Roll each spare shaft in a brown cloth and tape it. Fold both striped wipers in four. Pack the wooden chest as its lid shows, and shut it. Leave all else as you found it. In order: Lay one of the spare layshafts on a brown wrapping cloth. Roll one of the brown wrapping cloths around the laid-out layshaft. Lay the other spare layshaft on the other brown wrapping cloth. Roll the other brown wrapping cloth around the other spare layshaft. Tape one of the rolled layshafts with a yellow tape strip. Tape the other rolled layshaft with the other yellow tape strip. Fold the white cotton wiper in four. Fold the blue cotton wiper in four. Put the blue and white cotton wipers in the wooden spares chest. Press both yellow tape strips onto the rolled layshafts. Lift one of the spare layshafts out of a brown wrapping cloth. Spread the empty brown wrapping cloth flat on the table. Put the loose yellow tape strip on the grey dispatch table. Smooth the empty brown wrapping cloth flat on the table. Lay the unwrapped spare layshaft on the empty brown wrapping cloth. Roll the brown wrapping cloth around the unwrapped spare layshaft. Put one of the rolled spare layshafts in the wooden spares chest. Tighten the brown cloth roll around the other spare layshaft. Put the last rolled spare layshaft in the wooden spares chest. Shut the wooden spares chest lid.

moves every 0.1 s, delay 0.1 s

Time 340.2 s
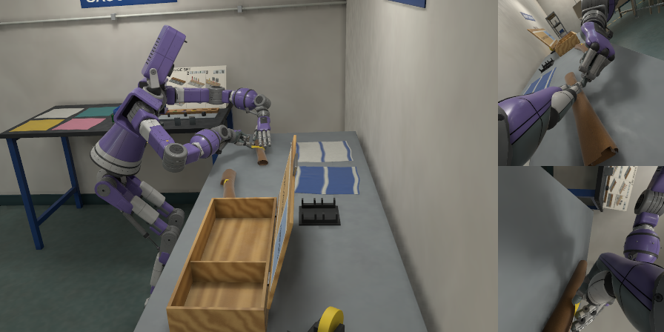C522 R492683771586550511487500599000t507554620i520533618m506547563r490543555e414659682 L505689792500600495498505600029t555396574i527357597m505347602r482355597e447637859

L500501500
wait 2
L500501500
L499503500i499501501
L499504500
L499504500
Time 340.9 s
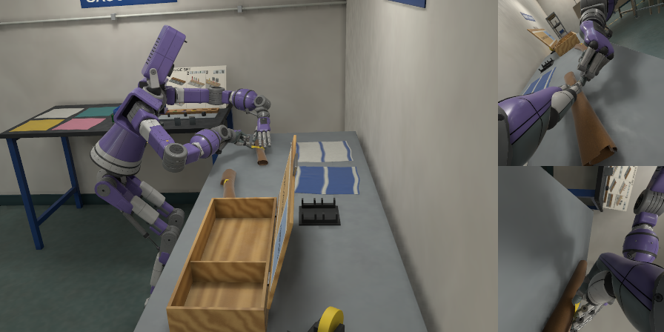C522 R492683771586550511487500599000t507553620i520533618m506547563r490543555e414659682 L505690792500600494498506600030t555396574i527355595m505347602r482355597e447638859

Li500502503
hold
Li500503505
hold
Li500504505
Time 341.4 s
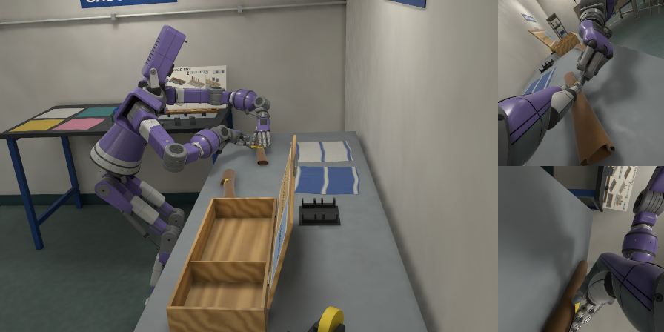C522 R492683771586550511487500599000t507553620i520533618m506547563r490543555e414659682 L504690792500600493498507600030t555396574i526354595m505347602r482355597e446638859

R500502500 Li501505505
R499503500 Li501505505
R498504500
R498504499
R498504499
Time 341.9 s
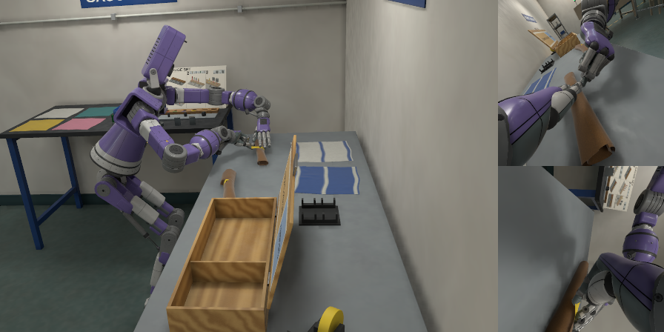C522 R492684771586550511487500599000t507554620i520533618m506547563r490543555e413660682 L505690792500600493498507600030t555396574i527355595m505347602r482355597e446638859

R497504500 Li500505506
R497504500
R497504500
hold
Li500506506
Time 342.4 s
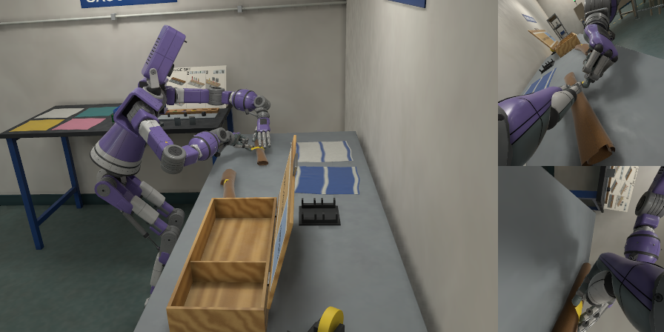C522 R490686771586550511487500599000t507554620i520533618m506547563r490543555e412661681 L504690792500600493498507600030t555396574i527356596m505347602r482355597e446638859

hold
Li500506506
hold
hold
Li500506507
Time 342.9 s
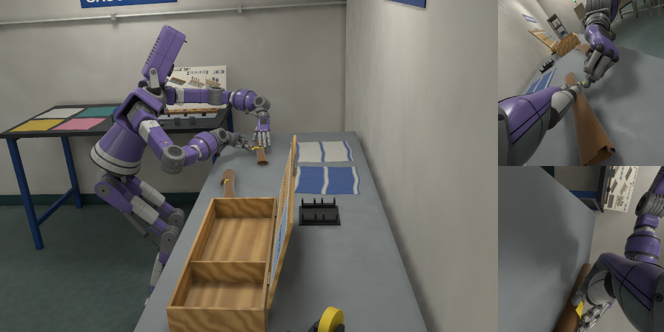C522 R490686771586550511487500599000t507554620i520533618m506547563r490543555e412661681 L505690792500600493498507600029t555396574i526356596m505347602r482355597e446638859

hold
hold
Li501506506
hold
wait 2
Li502505506
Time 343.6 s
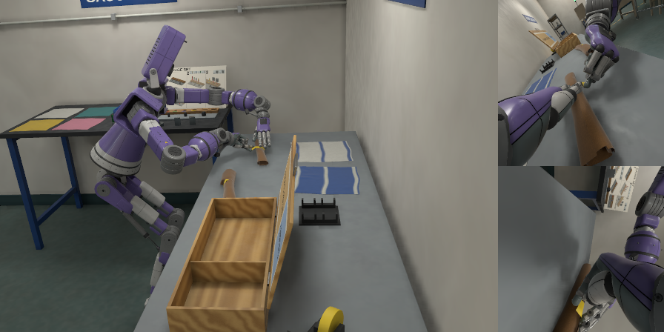C522 R490686771586550511487500599000t507554620i520533618m506547563r490543555e412661681 L505690792500600493498507600029t555396574i526357597m505347602r482355597e446638859

hold
hold
hold
Li500504505
Li500506506
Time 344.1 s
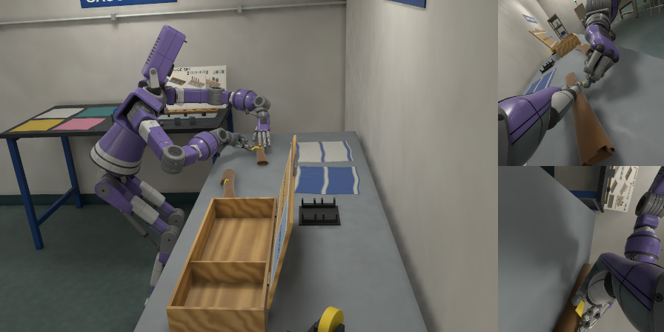C522 R490686771586550511487500599000t507554620i520533618m506547563r490543555e412661681 L505690792500600492498508600029t555396574i528356597m505347602r482355597e446638859

Li500506506
hold
Li500505505
Li500506506
hold
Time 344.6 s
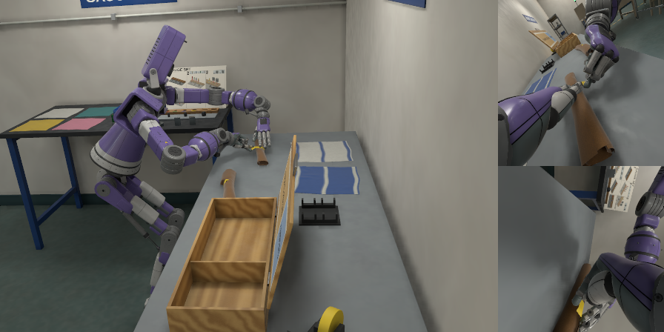C522 R490686771586550511487500599000t507554620i520533618m506547563r490543555e412661681 L505690792500600493498507600029t555396574i527356597m505347602r482355597e446638859

hold
hold
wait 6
Li501505506
hold
hold
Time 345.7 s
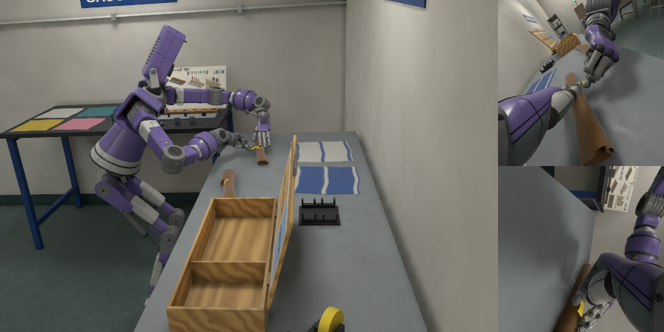C522 R490686771586550511487500599000t507554620i520533618m506547563r490543555e412661681 L505690792500600493498507600029t555396574i527356597m505347602r482355597e446638859

hold
hold
hold
Li500505505
hold
R499500500
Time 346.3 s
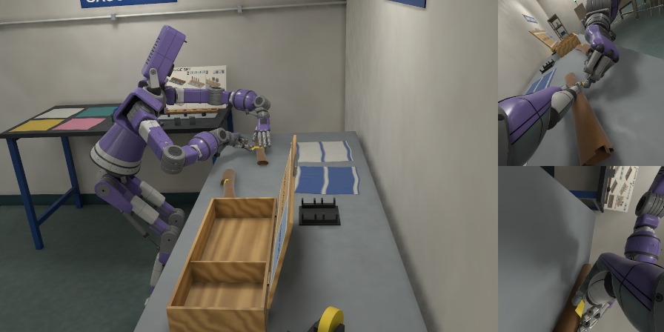C522 R490686771586550511487500599000t507554620i520533618m506547563r490543555e412661681 L505690792500600493498507600029t555396574i527356597m505347602r482355597e446638859

R494499500
R491498500500499500500
R492495500500495500500
R495492499500492500500
R498490498500489500500
